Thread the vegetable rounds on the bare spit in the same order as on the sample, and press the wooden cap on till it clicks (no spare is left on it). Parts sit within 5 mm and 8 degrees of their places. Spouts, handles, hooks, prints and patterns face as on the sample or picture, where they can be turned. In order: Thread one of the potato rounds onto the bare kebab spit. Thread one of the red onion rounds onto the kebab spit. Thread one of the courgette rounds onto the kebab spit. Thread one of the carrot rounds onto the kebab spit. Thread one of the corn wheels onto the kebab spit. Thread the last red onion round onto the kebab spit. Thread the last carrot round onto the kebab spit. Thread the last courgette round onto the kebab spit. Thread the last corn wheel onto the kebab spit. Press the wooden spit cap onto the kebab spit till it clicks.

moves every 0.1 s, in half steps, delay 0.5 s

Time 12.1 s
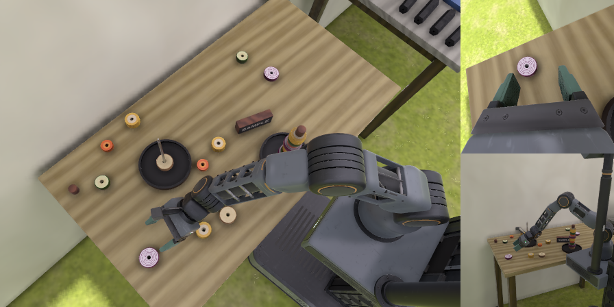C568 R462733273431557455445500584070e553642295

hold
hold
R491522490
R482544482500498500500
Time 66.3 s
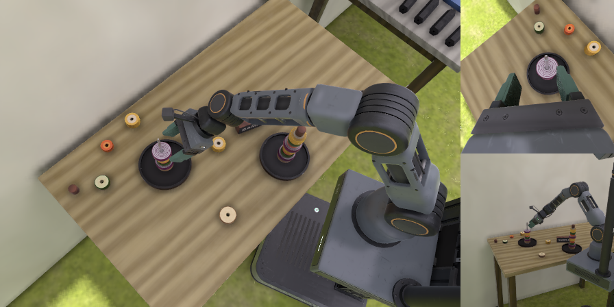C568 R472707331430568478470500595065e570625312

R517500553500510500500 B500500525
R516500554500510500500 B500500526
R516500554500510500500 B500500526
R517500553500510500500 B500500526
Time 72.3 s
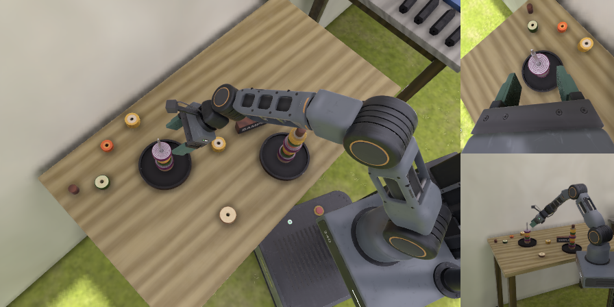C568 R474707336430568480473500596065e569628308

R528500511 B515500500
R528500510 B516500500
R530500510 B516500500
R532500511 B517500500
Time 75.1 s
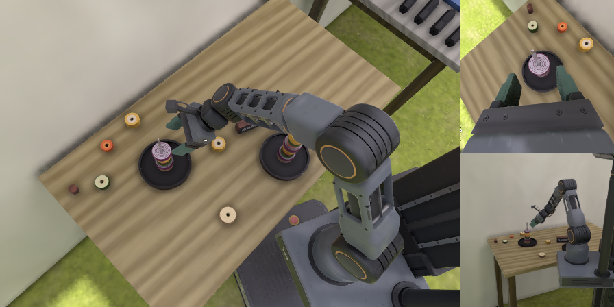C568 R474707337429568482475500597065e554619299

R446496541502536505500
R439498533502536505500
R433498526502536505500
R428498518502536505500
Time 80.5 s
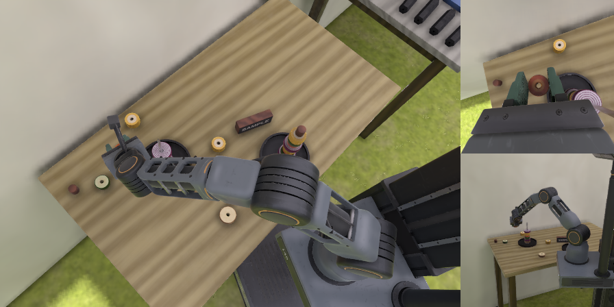C568 R441707330457565562582500557036e531628281

R567480511502506501500
R543488511502504501500
R521496507
hold
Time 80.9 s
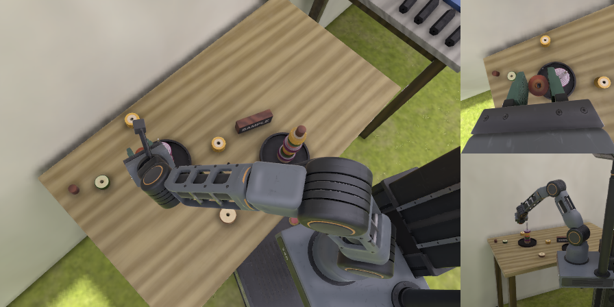C568 R459696325459564565584500554036e547616276

hold
hold
hold
hold
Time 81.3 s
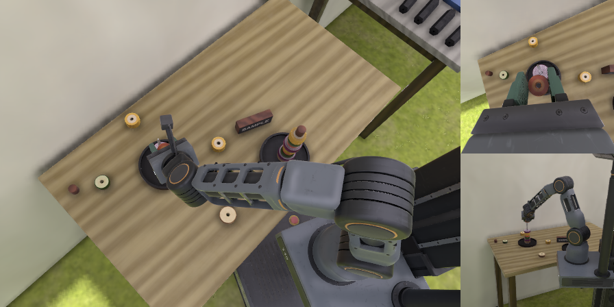C568 R469693327460563567586500551036e554612275

hold
R489500517
R478500532
R472504541
R474504537
R482508527
R489514515
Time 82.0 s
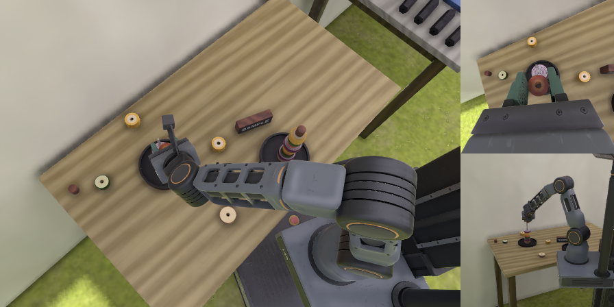C568 R468693328460563567586500551036e554613275

R496518505
R497522501
R500526500
R500532500
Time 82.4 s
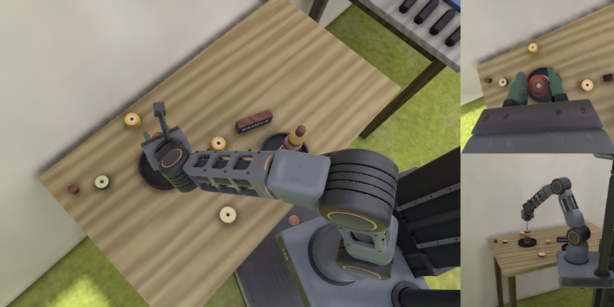C568 R463694335461563567586500551036e549615279

R500554500
R500576500
R500582500
R500576500
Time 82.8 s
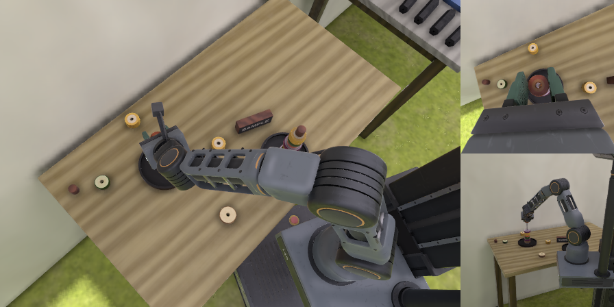C568 R463698336460563567586500551036e546617280

R500562500
R500544500
R500528500
hold
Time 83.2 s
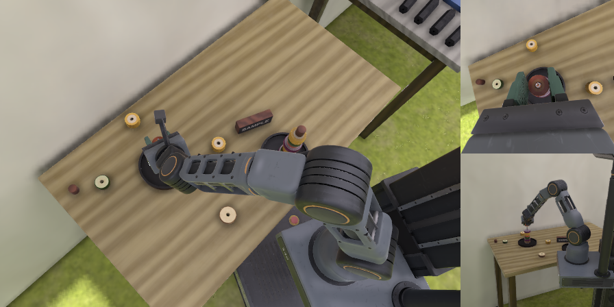C568 R463709336460562567586500551036e541621282

hold
R499508502
R499502502499500497511
R499500502
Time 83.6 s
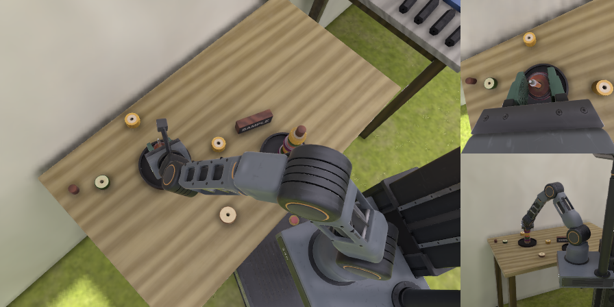C568 R463716336460562567586500551036e537624283

hold
hold
hold
hold
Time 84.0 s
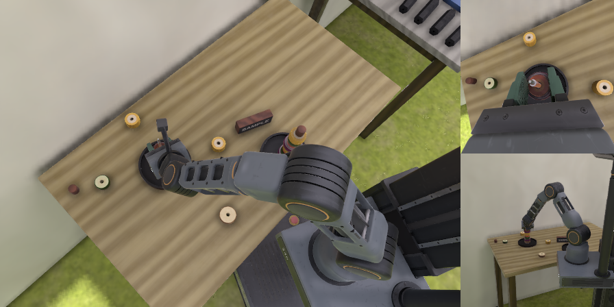C568 R463716336460563567586500551036e537624283

hold
hold
R511486485500500500512
R517472468
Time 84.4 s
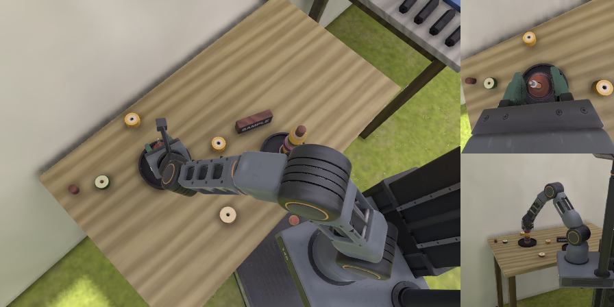C568 R462716336460563567586500551047e537624283

R514462441
R500466422500498500500
R463492422500494500500
R429520436500490500500
R406546461500488500500
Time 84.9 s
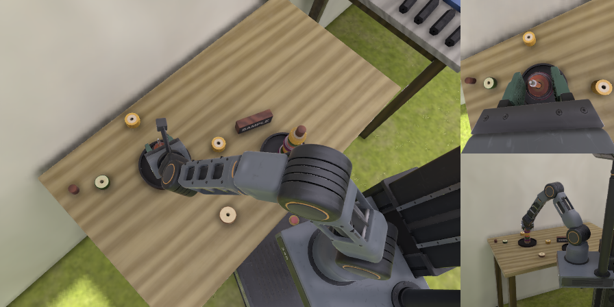C568 R464714335461563567586500551047e540621281

R400554480502488501500
R400560495502488501500
R402564502504486502500
R406564508503486503500
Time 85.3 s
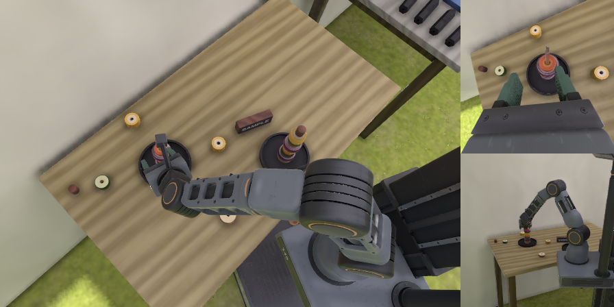C568 R462709321459563566585500553059e542619276

R414560510502486505500
R433546509502490505500
R458530507503494503500
R481514505501496503500
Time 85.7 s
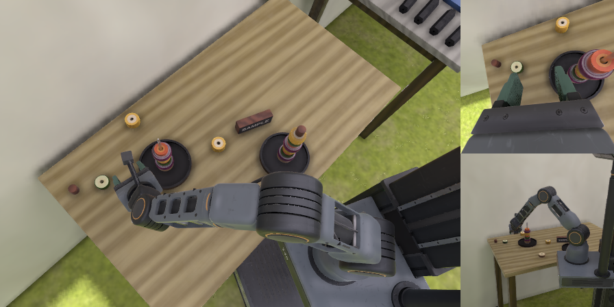C568 R439721316453562563580499560059e523636275

R495504502
hold
hold
hold
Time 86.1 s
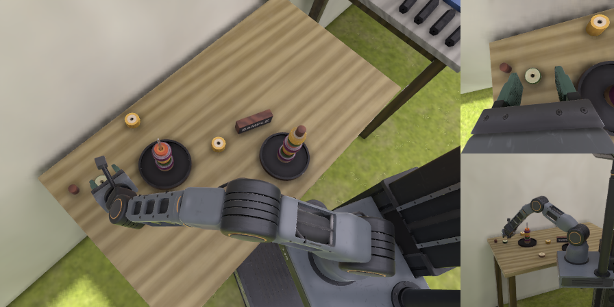C568 R423732317447560560575500566059e514650277

R488522504
R478544506
R479554509
R484544508
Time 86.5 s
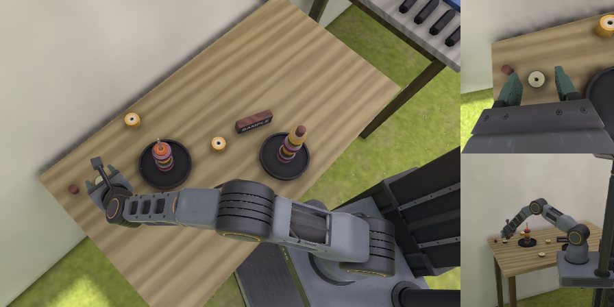C568 R422733317446559560574500567059e514651278

R491530507
R494520504
R497508503
hold
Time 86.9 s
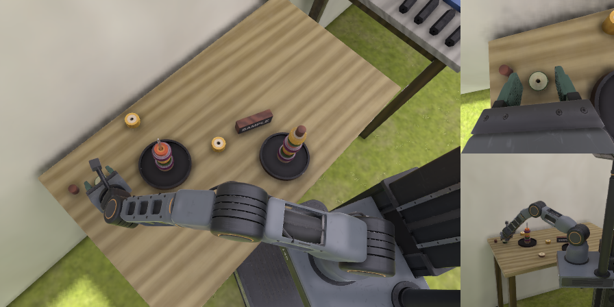C568 R419741319446559560574500567059e511658278

hold
R500498500500500500476
R500500500
hold
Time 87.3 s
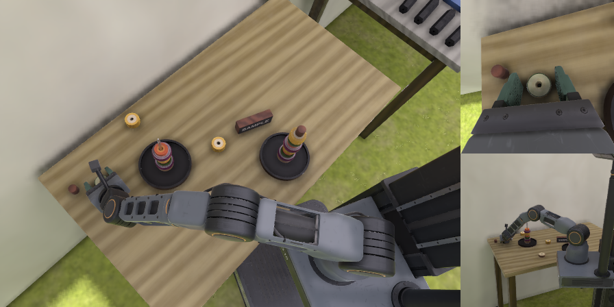C568 R417745320446559560574500567059e509663279

hold
hold
hold
hold
hold
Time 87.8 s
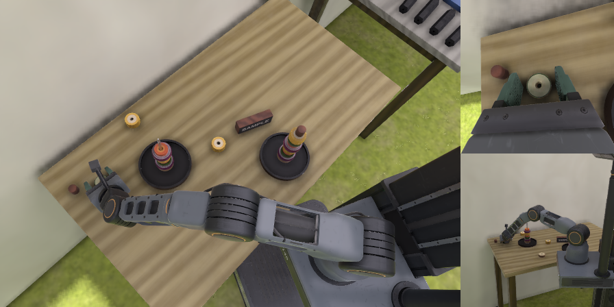C568 R417745320446559560574500567059e509663279

R500480500
R503456499
R518430499500502500500
R537414500499506497500
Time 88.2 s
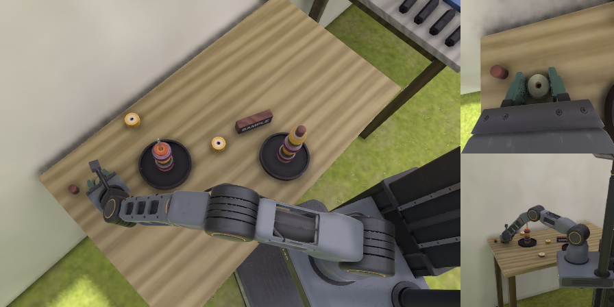C568 R417746320446559560574500567039e509663279

R556410501499508497500
R568414502499508497500
R577420502499508497500
R581424503499510497500
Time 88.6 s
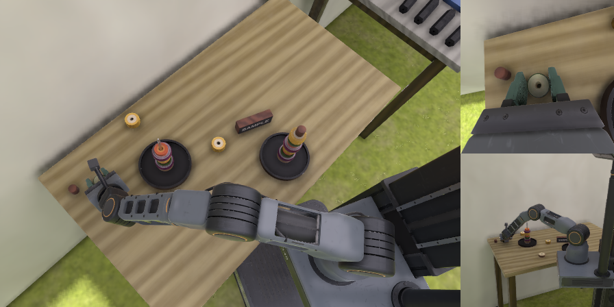C568 R418740320446559560574500567039e512656279

R583428504501510498500
R584430507501510498500
R587434510500510500500
R590436513500510500500
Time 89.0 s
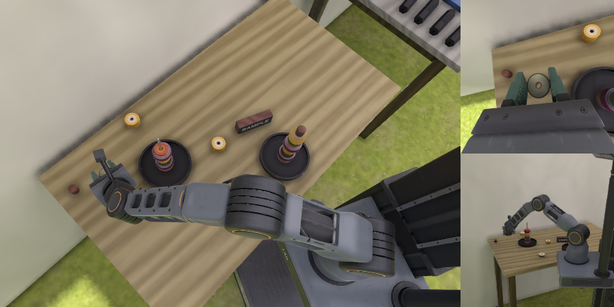C568 R428723320449560562577500564039e519642278

R589442520502510501500
R583450524502510501500
R562466522502508501500
R541480517502506501500
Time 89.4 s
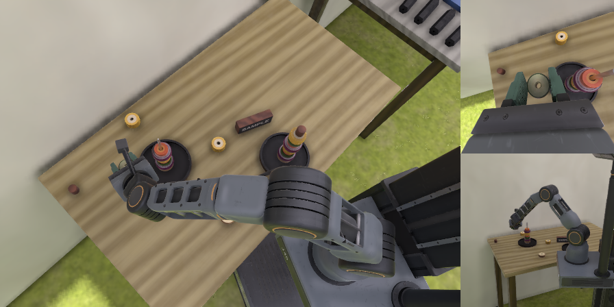C568 R445708320453560565581499559039e533625276

R520492508500504500500
R507496503
hold
hold
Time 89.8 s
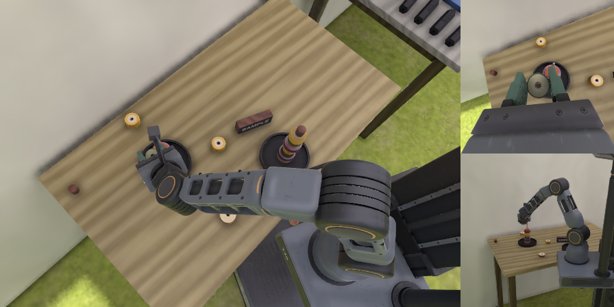C568 R463696324457559568584500554039e549615275

hold
hold
hold
R489500517
